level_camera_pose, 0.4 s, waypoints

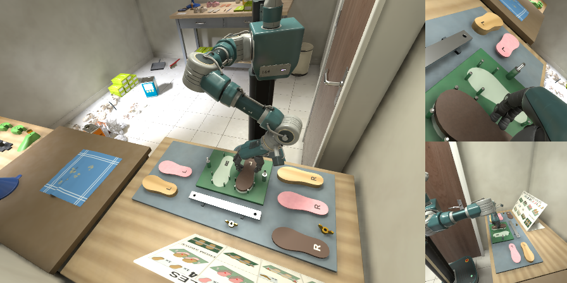R 65 597 448, -2 100 1, -96 -2 28, 40, tips 15 22 124, 23 79 125, 6 76 125, -10 42 56, -22 42 51. Base. Camera 647, -8 70 71, 99 12 0
R516649362498600501404498528040t500500500i500500500m500500500r500500500l500500500 B500500500

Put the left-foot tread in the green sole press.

R516651362498600501404498528026t502519495i499490499m499490498l501499501
